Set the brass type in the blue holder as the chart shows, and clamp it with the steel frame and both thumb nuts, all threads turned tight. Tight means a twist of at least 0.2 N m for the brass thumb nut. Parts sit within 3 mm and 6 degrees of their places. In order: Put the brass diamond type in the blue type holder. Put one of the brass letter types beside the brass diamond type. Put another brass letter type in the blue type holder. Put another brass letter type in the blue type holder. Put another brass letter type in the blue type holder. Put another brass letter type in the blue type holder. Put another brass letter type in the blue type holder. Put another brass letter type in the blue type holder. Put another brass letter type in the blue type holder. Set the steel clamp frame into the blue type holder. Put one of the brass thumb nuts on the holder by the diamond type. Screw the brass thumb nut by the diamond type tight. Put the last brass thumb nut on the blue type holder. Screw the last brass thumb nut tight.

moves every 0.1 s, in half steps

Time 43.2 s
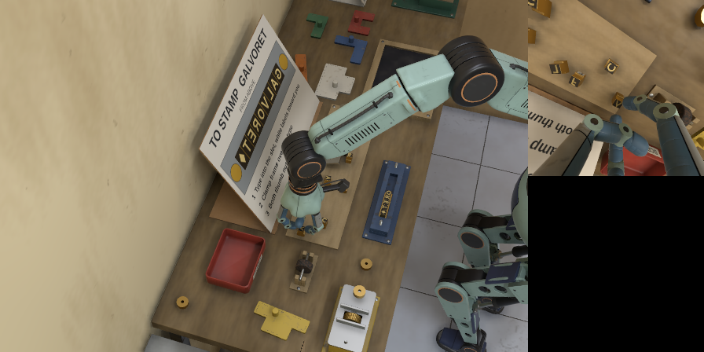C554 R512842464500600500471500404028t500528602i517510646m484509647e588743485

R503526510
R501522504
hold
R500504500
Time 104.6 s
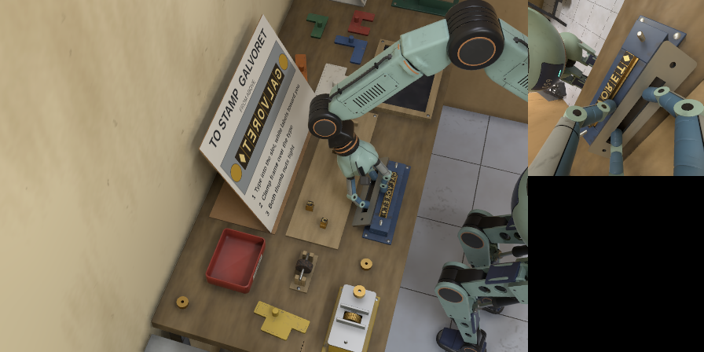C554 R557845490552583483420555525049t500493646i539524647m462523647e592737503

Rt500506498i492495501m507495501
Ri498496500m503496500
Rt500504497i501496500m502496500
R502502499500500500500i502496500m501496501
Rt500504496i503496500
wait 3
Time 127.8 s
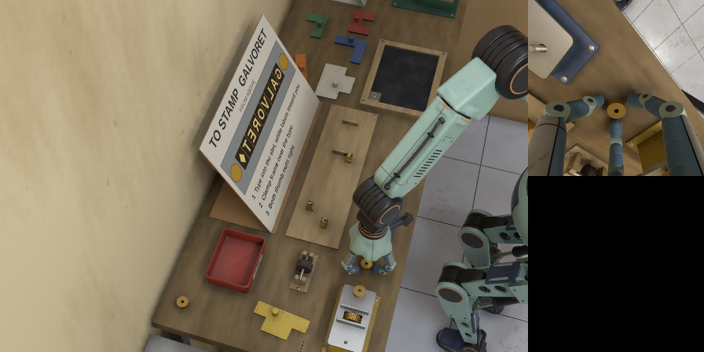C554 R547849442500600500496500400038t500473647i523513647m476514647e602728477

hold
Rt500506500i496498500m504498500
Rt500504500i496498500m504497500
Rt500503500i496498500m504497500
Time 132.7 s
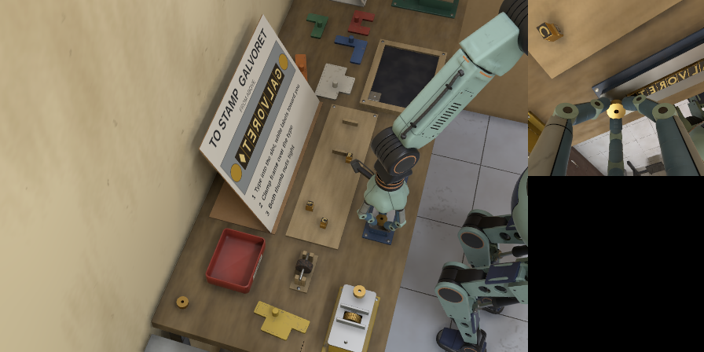C554 R556840466500600500597500524019t500483646i516509646m484509646e613716491

R500500500
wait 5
R501500502500546500500
R501500502502594499500
R500500500502610499500
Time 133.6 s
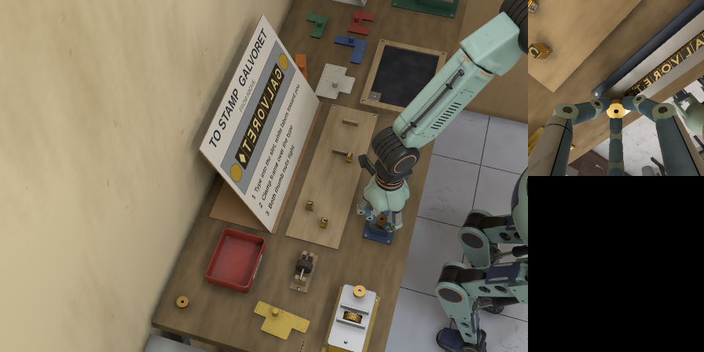C554 R556840466500600500600500501020t500483646i516508646m484509646e613716491

R500500500500612500500
R500500500501610502500
R502498499502612499500
R502498499502612499500i485493492m514491492
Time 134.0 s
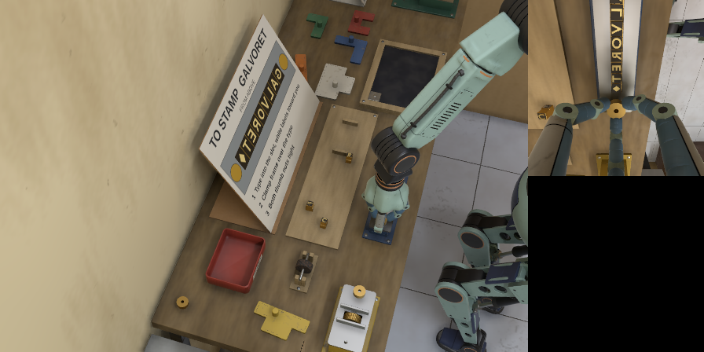C554 R556840466500600500559500419020t500482646i516508646m485509646e613716491

R500498500502610499500
R500498500501610502500
R500498500501612502500
R499498498500610500500
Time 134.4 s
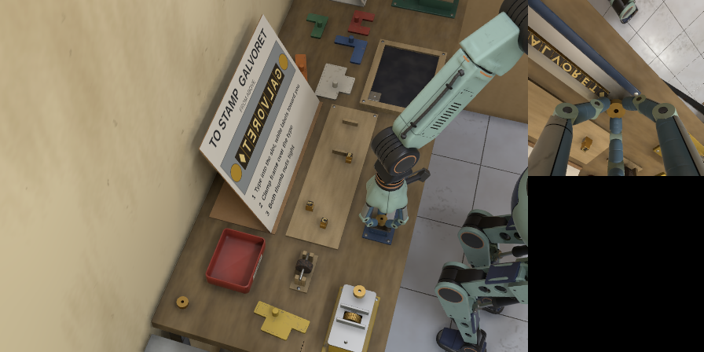C554 R556840466500600500480500402020t500482646i516509646m484509646e613716491

R499498498500614500500
R500498500503612500500
R500498500503612500500
R499498498500612500500
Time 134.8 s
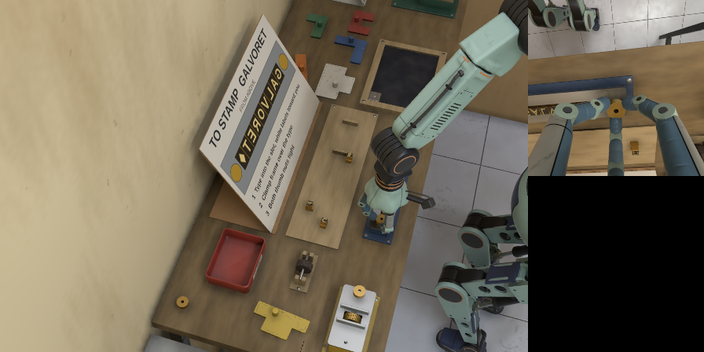C554 R556840466501600500419501441020t500482646i516509646m484509646e613717491

R500498500500612500500
R500498500501612502500
R499498498501612502500
R500498500501612502500
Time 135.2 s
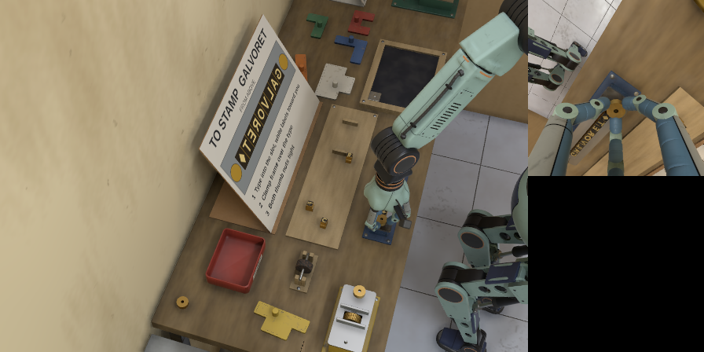C554 R556840466500600500405500530020t500482646i516509646m484509646e613716491

R500498500502614499500
R500498500502612499500
R500498500501610502500
R500498500501612502500
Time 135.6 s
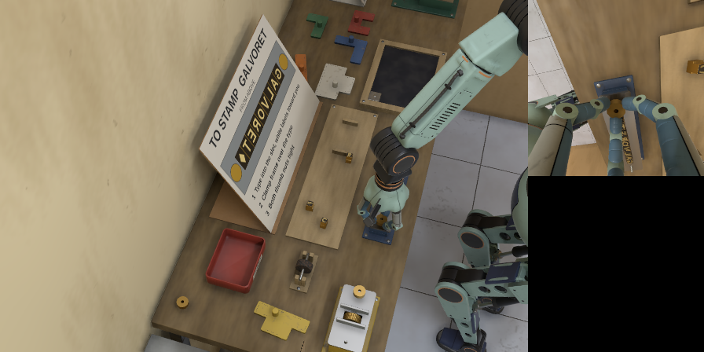C554 R556840466501600500459500591020t500482646i516509646m484509646e613716491

R500498500503612500500
R500498500503612500500
R500498500501612502500
R500498500501612502500
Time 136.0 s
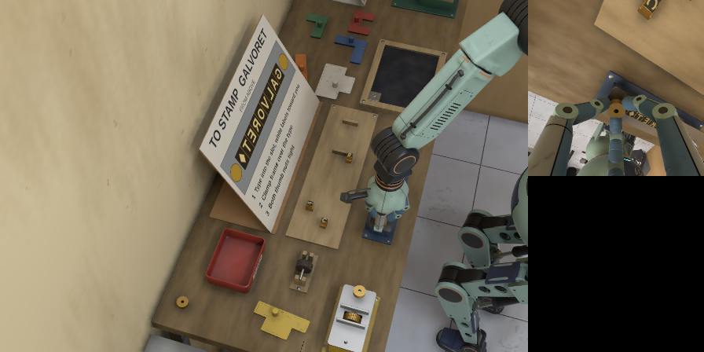C554 R556840466500600500541500591020t500482646i516509646m484509646e613716491

R500498500502604499500
R500498500502566499500
R500498500500522500500t500513494m514491492
hold
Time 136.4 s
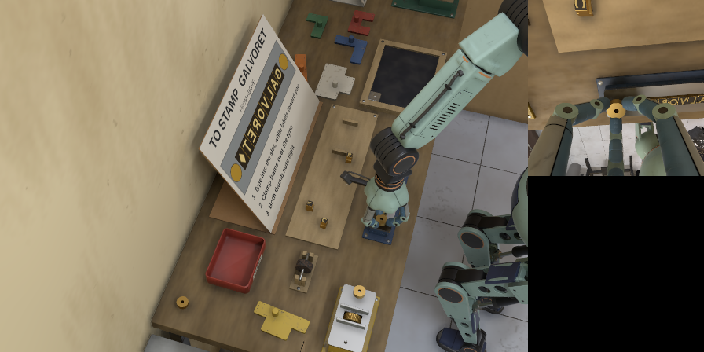C554 R556840466501600500580500561020t500483646i516509646m484509646e613717491

hold
R500498500500488500500t500506498i492496497m507495497
R500498500500472500500t500499500i500499500m501500500
R500498500500436500500t500498500i502501500m498501500
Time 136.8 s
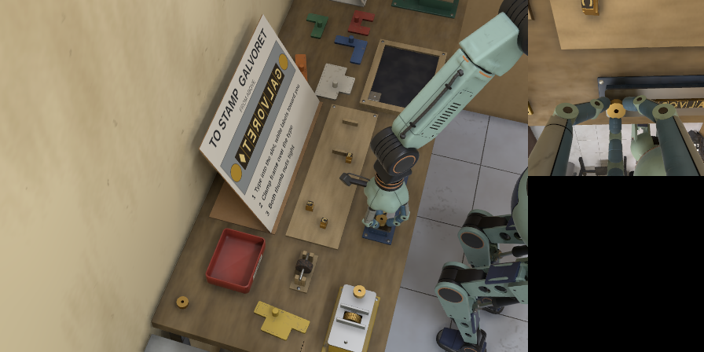C554 R556840466500600500573500568021t500482647i516510646m483509647e613716491

R500498500500400500500t500496500i504501500m497503500
R500500500499384498500t500496499i504501499
R500500500497382500500t500497500
R500500500497384500500t500498500i501501500
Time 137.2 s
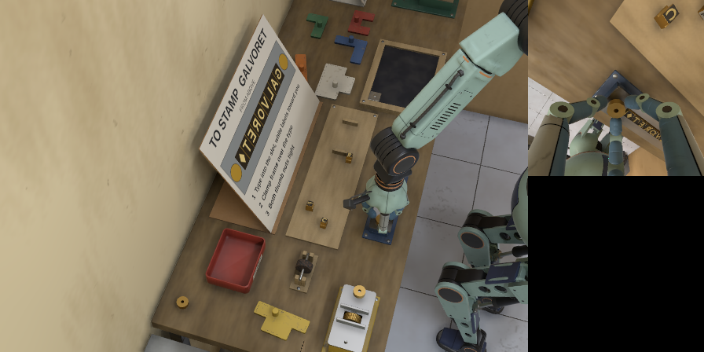C554 R556840466500600500502500600029t500477646i520511646m480511647e613716491

R501500502499382498500i501501501m499501500
R500500500499382498500t500499500
R500500500497382500500
R500500500498384501500
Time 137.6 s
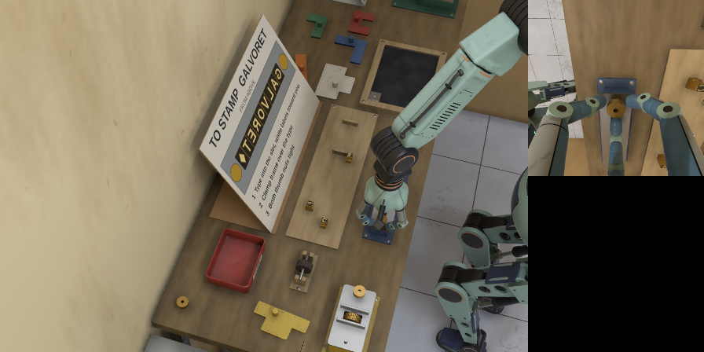C554 R556840466501600500424501565032t500476646i521512647m480512647e613716491

R500500500498382501500
R500500500499382498500
R500500500499382498500
R500500500499382498500
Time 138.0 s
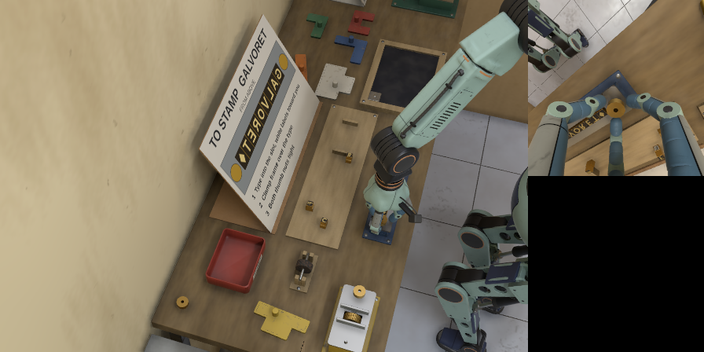C554 R556840466501600500400500492032t500476646i521512647m479512647e613716491

R500500500500384500500
R500500500498382501500
R500500500497380500500
R500500500499384498500
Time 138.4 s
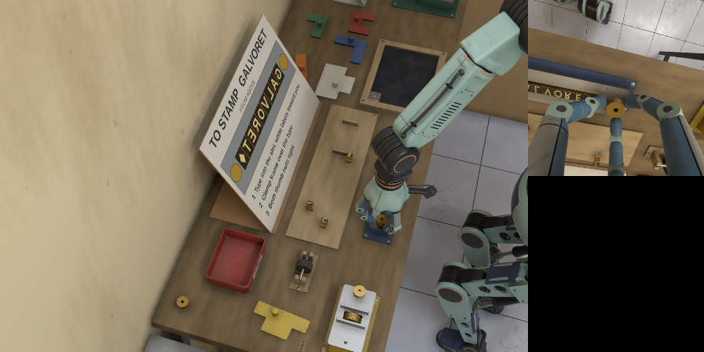C554 R556840466500600500443500418032t500476646i521512647m479512647e613716491

R500500500500382500500
R500500500500382500500
R500500500499380498500
R500500500499380498500
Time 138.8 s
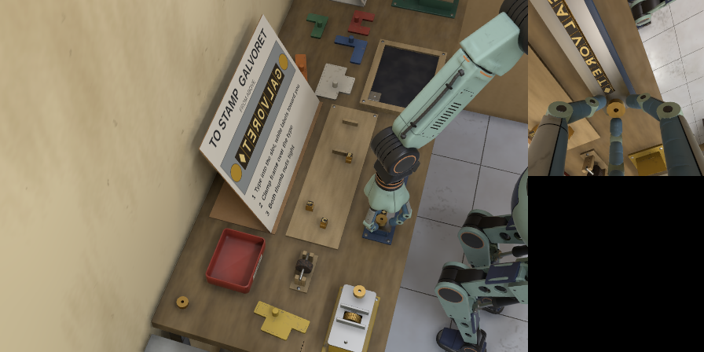C554 R556840466500600500527500404032t500476646i521512647m479512647e613716491

R500500500497382500500
R500500500498384501500
R500500500498382501500
R502500499499382498500
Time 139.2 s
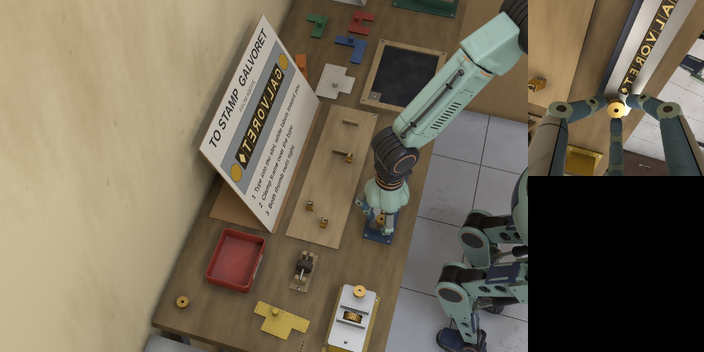C554 R556840466500600500595500470032t500476646i521512647m479512647e613716491

R500500500499390498500
R500500500498432501500
R500500500498476501500
R500500500500496500500
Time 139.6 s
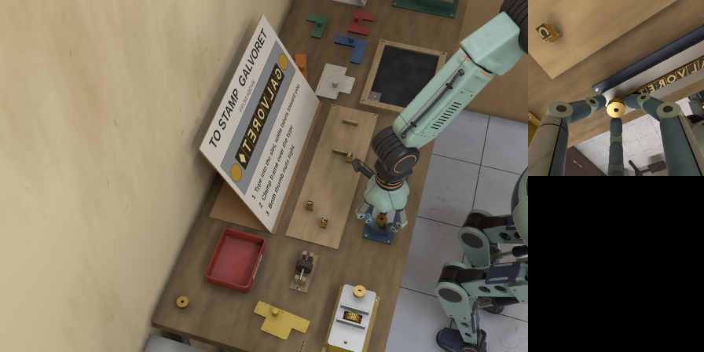C554 R556840466500600500597500522032t500476646i521512647m479512647e613716491

hold
Rt500504500i495497500m504497500
R500500500500508500500
R500500500500522500500t500504500m504497500
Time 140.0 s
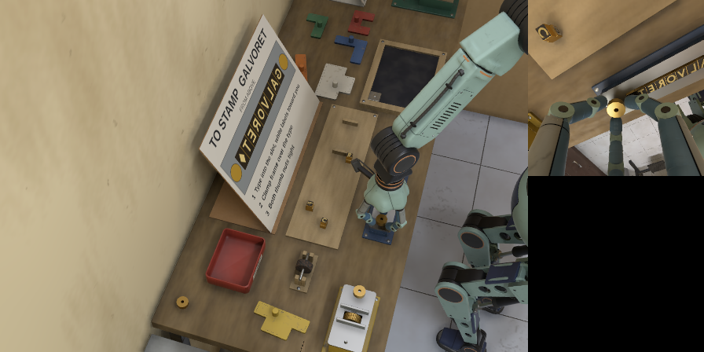C554 R556840466500600500598500520026t500479646i518510647m482510647e613716491

R500500500500560500500i497498499m503498499
R500500500501598502500t500507497i490494495m510494495
R500500500503614500500t500511494i484492491m515491491
R500500500502618499500t500512494i483492490m516490491
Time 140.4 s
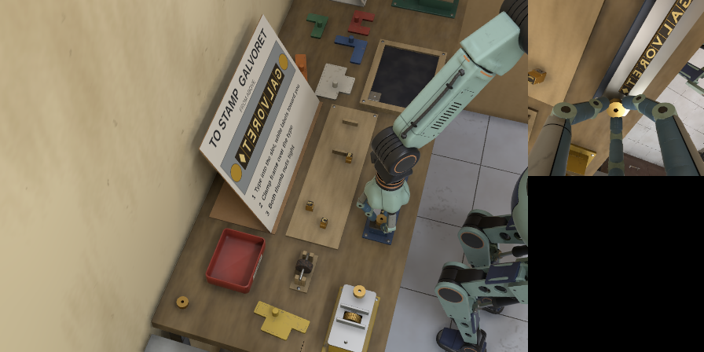C554 R556840466500600500591500458020t500482646i516508646m485510646e613716491

R500500500500618500500t500512494i482492490m516490490
R500498500501620502500t500515493i479490488m519488488
R500498500503620500500t500516492i477490487m520487487
R500498500502620499500i477490486m520486487
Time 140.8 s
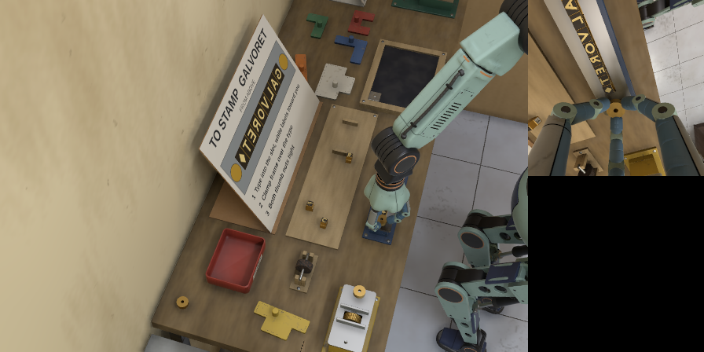C554 R556840466500600500536500407019t500482645i516508646m485509646e613716491

R500498500500618500500i478490487
R500498500501620502500
R500498500503620500500
R500498500502620499500
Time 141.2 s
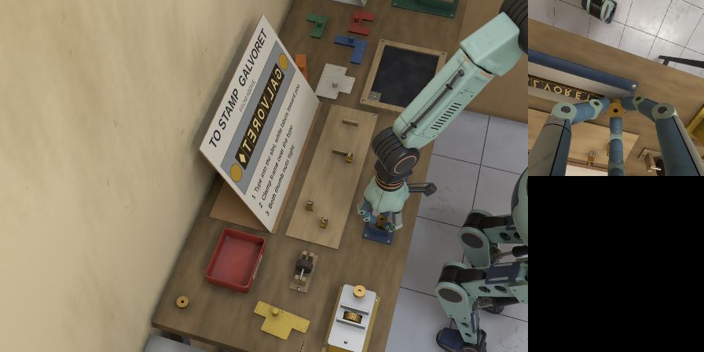C554 R556840466500600500440500420019t500482645i515508646m485509646e613716491

R500498500500618500500
R500498500501620502500
R500498500501618502500i479491488m519487488
R500498500500620500500
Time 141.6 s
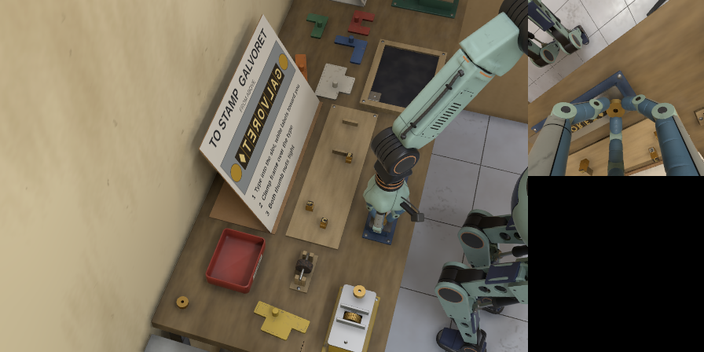C554 R556840466500600500401500485019t500482645i515508646m485509646e613716491

R500498500502618499500
R500498500502618499500
R500498500501618502500
R500498500501618502500
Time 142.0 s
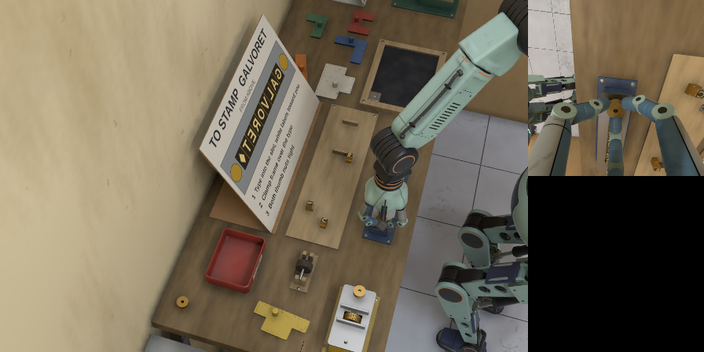C554 R556840466500600500433500575019t500482645i515508646m484508646e613717491

R502498499503620500500
R500498500502620499500
R500498500501620502500
R502498499501618502500t500514493
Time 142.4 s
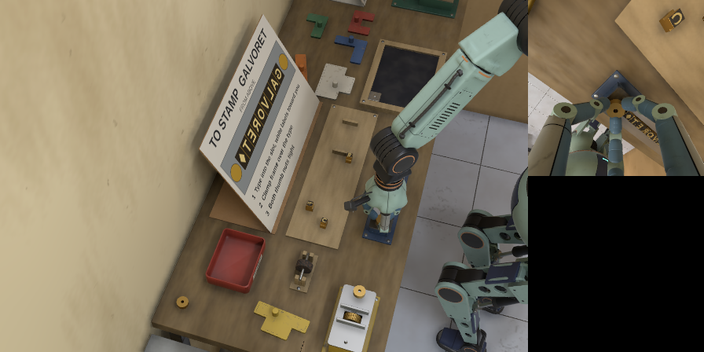C554 R556840466500600500517500599019t500482645i515509646m484509646e613717491

R502498499501618502500
R500498500502612499500
R500498500502572499500i480491489m519488488
hold
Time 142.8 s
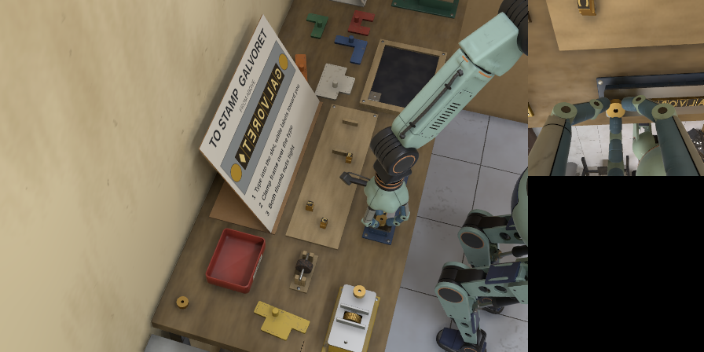C554 R556840466501600500579499561019t500482645i515509646m484509646e613717491

Rt500512494i484492491m516490490
Rt500509496i487494493m513491493
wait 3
R500496497
hold
hold
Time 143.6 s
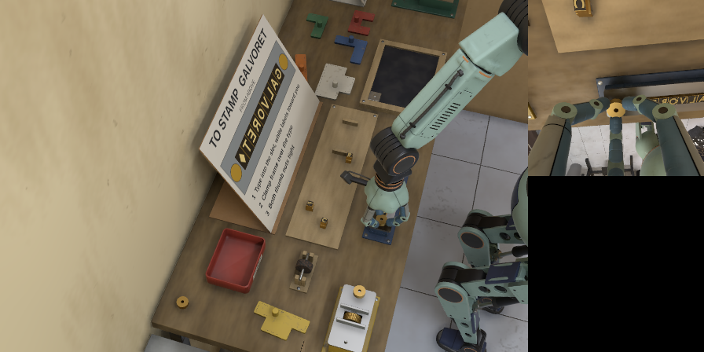C554 R556840466501600500580499560020t500482645i516509646m484509646e613717491

R500498500498490501500t500508496i488495494m511493494
R500498500498472501500t500503499i496498498m504497498
R500496500500434500500t500499500i501500500m499501500
R502496499500400500500t500497500i503501500m498502500
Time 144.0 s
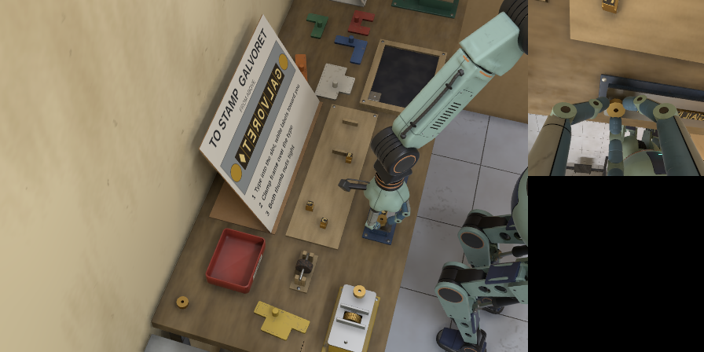C554 R556840466500600500554500584023t500481646i517510646m482509646e613716491

R502498499499386498500t500497500i503501500m498502500
R500500500499382498500
R498502501497382500500
R500500500497382500500t500499500i502501500m498501500
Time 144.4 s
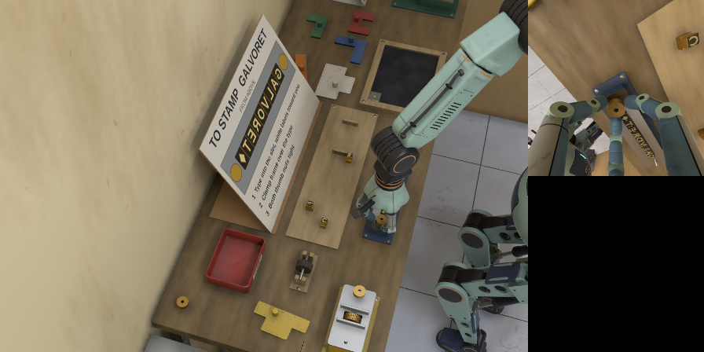C554 R556840466500600500469500595028t500478646i519511646m481511646e613716491

R500500500497384500500t500498500
R500500500500382500500
R500500500500382500500
R500500500499382498500t500499501
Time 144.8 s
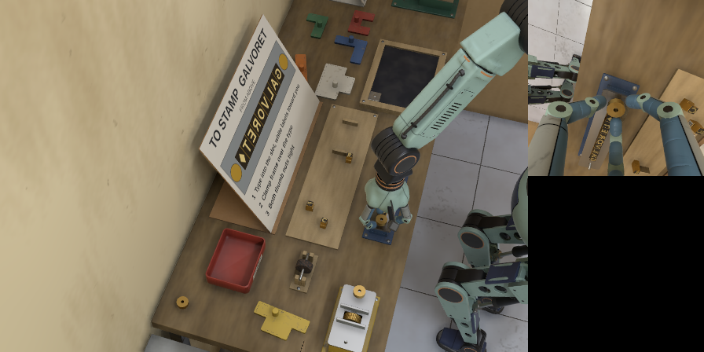C554 R556840466500600500407500537031t500476646i521512646m479512646e613716491

R500500500499380498500
R500500500497382500500
R500500500497384500500
R500500500499384498500
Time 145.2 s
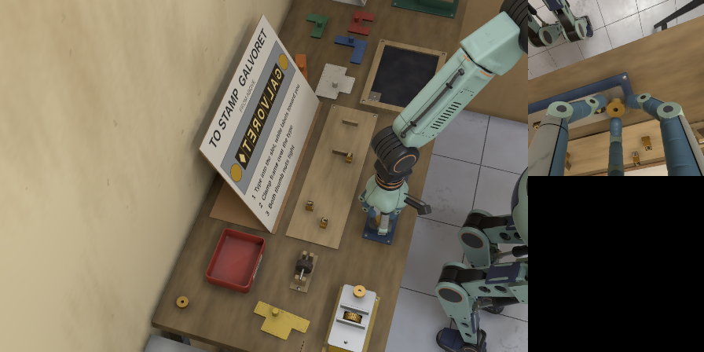C554 R556840466500600500413500451032t500476647i521512646m479512646e613716491

R500500500500382500500
R500500500498382501500
R500500500497382500500
R500500500499382498500
